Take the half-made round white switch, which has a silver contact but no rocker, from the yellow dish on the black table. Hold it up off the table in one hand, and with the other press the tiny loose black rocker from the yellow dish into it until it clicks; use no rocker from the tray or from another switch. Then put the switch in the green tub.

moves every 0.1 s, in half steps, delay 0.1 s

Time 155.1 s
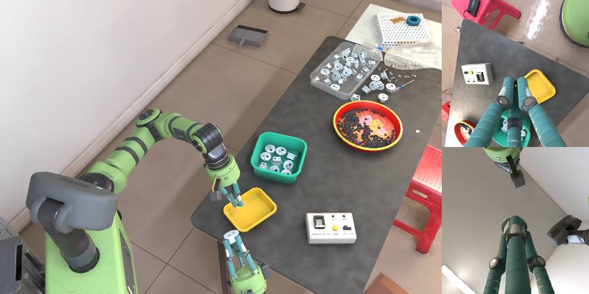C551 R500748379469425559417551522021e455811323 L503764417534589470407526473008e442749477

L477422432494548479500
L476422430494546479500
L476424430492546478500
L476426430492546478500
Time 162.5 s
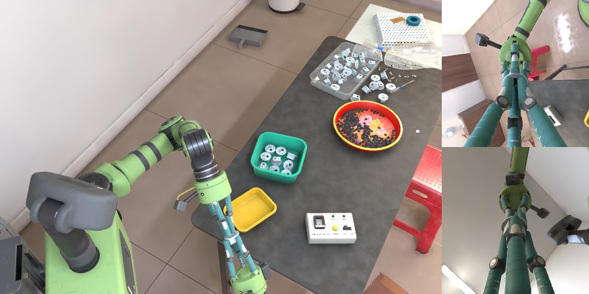C551 R500749379469425559417551522021e455811323 L498743383530575441420554528008e460746466

L497504499
L497504497
L495504498
hold
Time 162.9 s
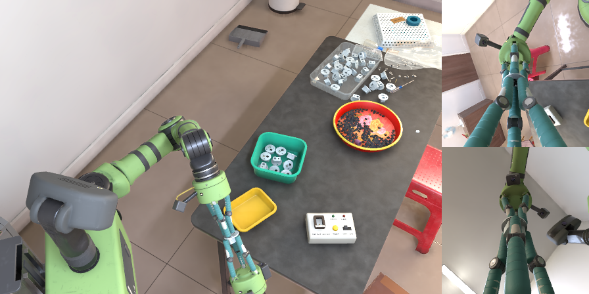C551 R500749379469425559417551522021e455811323 L497743383530575441420554527008e460746466

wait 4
L501502497
hold
L504502499
hold
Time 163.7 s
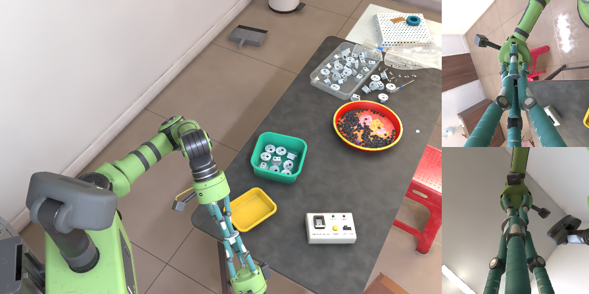C551 R500749379469425559417551522021e455811323 L497743383530575441420554527008e460746466

L504500499
hold
L504500499
hold
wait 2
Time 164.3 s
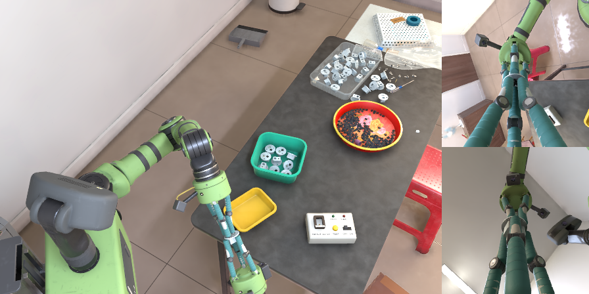C551 R500749379469425559417551522021e455811323 L498743383530575441420554528008e460746466

hold
L501502497
L499502496
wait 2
L497502497
L497502497
hold
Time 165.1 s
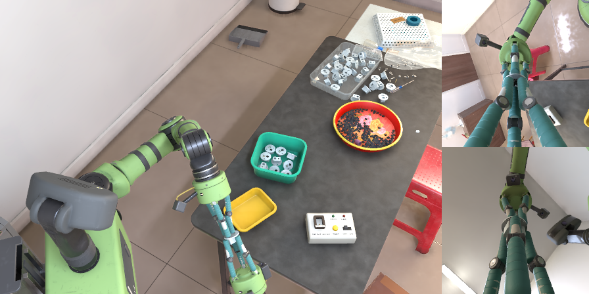C551 R500749379469425559417551522021e455811323 L497743383530575441420554527008e460746466

L497502497
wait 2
L499502498
hold
L502504499
hold
L503504501
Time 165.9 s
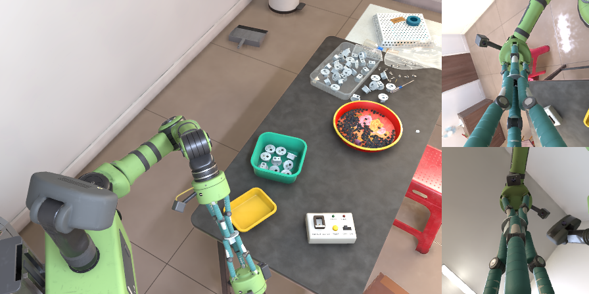C551 R500749379469425559417551522021e455811323 L497743383530575441420554527008e460746466

hold
L503504501
L503504501
L503504501
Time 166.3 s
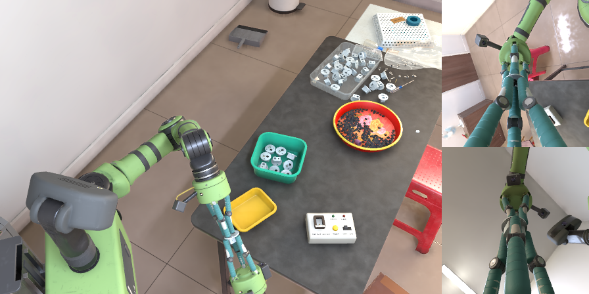C551 R500749379469425559417551522021e455811323 L497743383530575441420554528008e460746466

L503504503
hold
hold
hold
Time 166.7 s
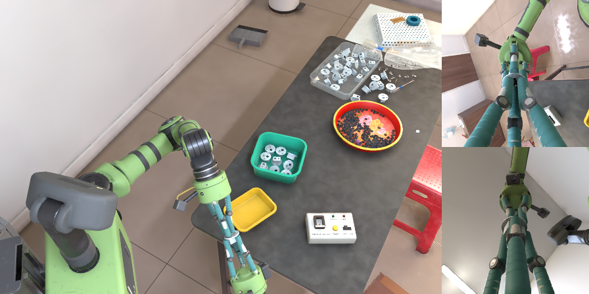C551 R500749379469425559417551522021e455811323 L498743383530575441420554528008e460746466

hold
L501502497
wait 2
L499500496
hold
L498500494
hold
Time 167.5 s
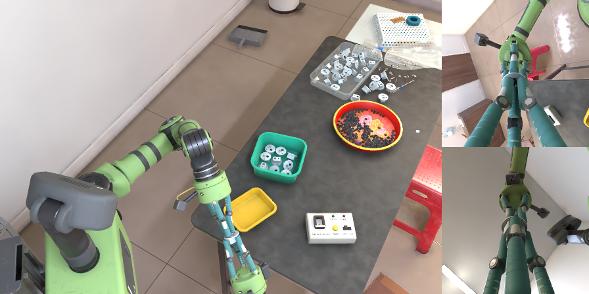C551 R500749379469425559417551522021e455811323 L497743383530575441420554528008e460746466

hold
L500500494
hold
hold
hold
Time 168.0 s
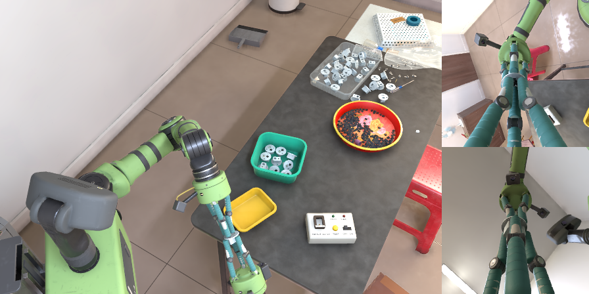C551 R500748378469425558417551522021e455811323 L497743383530575441420553528008e460745466

hold
hold
hold
L498500494
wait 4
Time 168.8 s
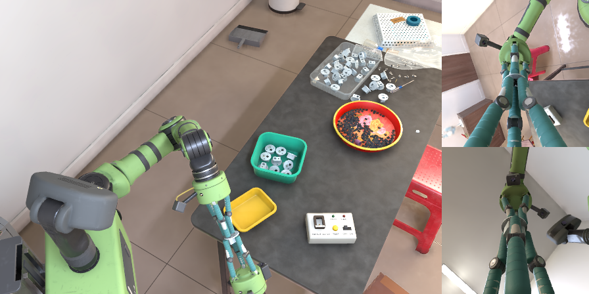C551 R500749379469425558417551522021e455811323 L497743383530575441420553527008e460745466

L501502497
L502502499
hold
L503504501
hold
L503504501
L503504501
L503504501
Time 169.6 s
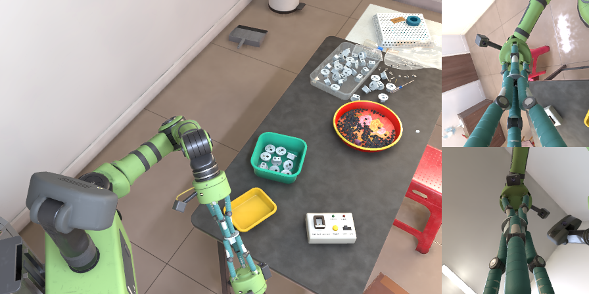C551 R500749379469425559417551522021e455811323 L497743383530575441420554528008e460746466

L503504501
L503504501
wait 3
L499500503
L498494507
L493486515
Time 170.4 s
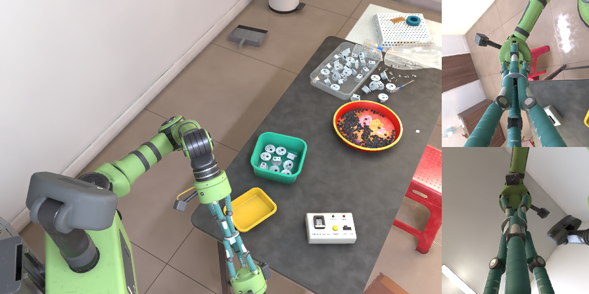C551 R500749379469425559417551522021e455811323 L498743383530575441420554528008e460746466

L492478524
L492482537503498503500
L497496548507494506500
L506526562512490510500
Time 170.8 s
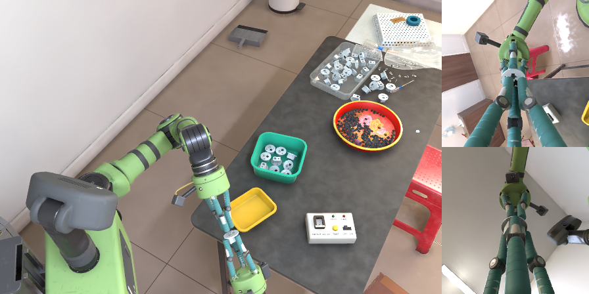C551 R500748379469425559417551522021e455811323 L497740387530575441420553528008e457744468

L515556574516486515500
L523584585522482518500
L527600590525480521500
L529610594525478521500
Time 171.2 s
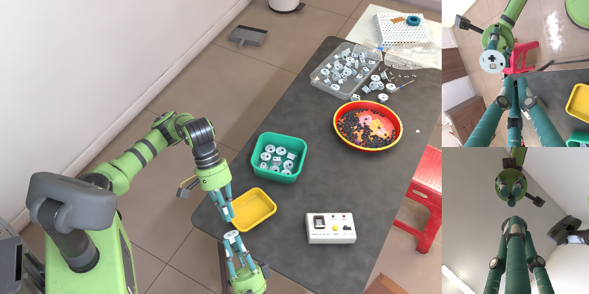C551 R500748379469425559417551522021e455811323 L498747396528581448415546526008e453746471

L528614592525478521500
L528616592525478521500
L530616591525478521500
L529618589525478521500
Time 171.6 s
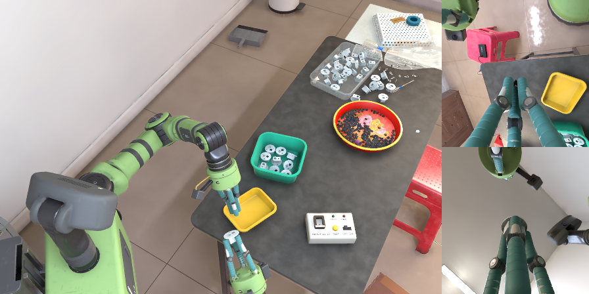C551 R500748379469425559417551522021e455811323 L503766412523591464407531520008e447752474

L528620588525478521500
L526620586525480521500
L526620586524480519500
L526622586524480519500
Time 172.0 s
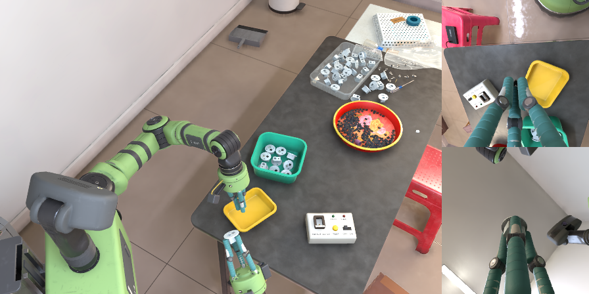C551 R500748379469425559417551522021e455811323 L508784426515596478402518513008e445756474

L527622584524480519500
L526622580524480519500
L524618576522482518500
L521610567518484515500
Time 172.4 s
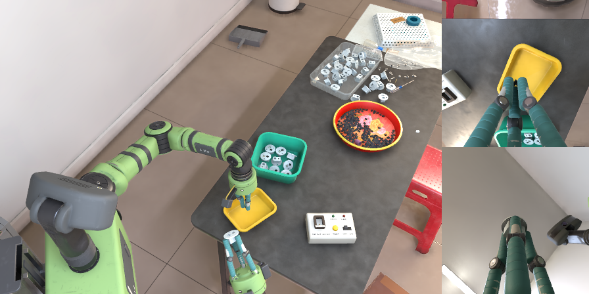C551 R500748379469425559417551522021e455811323 L511801437508599490400508505008e445759473

L518600553515488511500
L511586536511492507500
L508570521
L504554509
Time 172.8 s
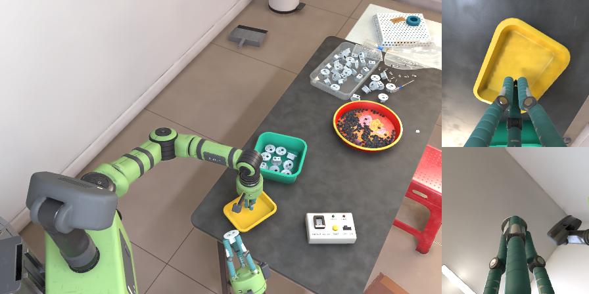C551 R500748379469425559417551522021e455811323 L514817446500600499400500498008e448764470

L501542502
L500530500
L500522500
L500514500
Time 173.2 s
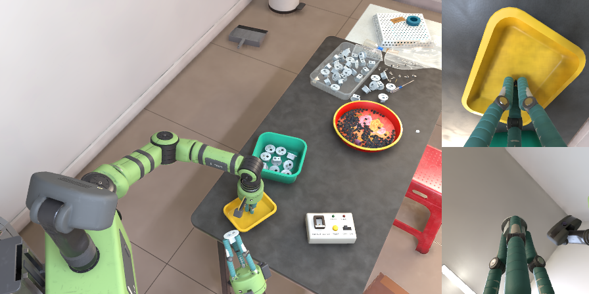C551 R500748379469425559417551522021e455811323 L515825448500600500400500497008e448766469

hold
hold
hold
hold
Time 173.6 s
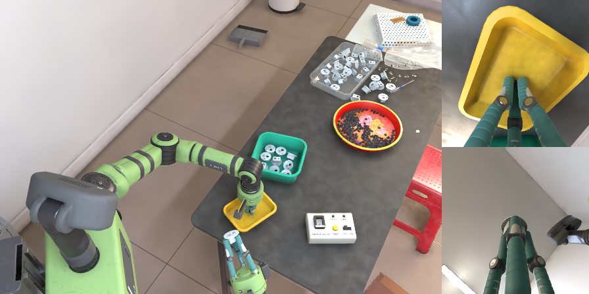C551 R500748379469425559417551522021e455811323 L515827448500600500400500497008e448767469

L500502500
hold
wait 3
L500500500500500500511
hold
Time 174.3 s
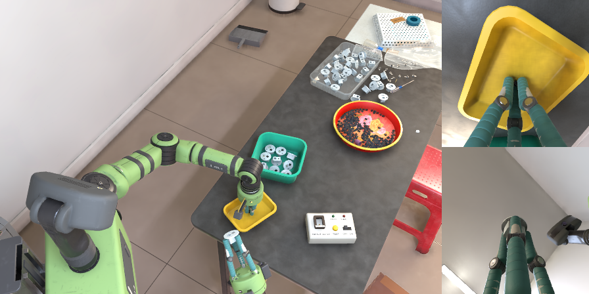C551 R500748379469425559417551522021e455811323 L515827448500600500400500497008e448767469

hold
hold
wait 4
L500500500500508500500
L500502500500518500500
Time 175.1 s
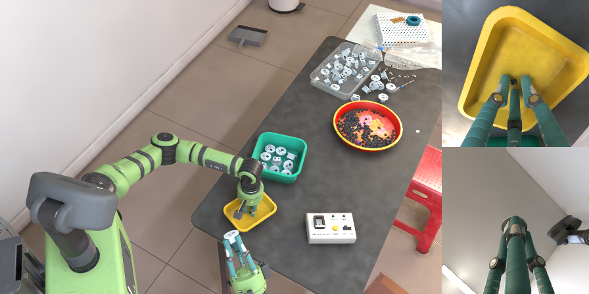C551 R500748379469425559417551522021e455811323 L515827448500600500400500497019e448767469

L501502497500532500500
L501502497500542500500
L501502497500550500500
L501502497500554500500
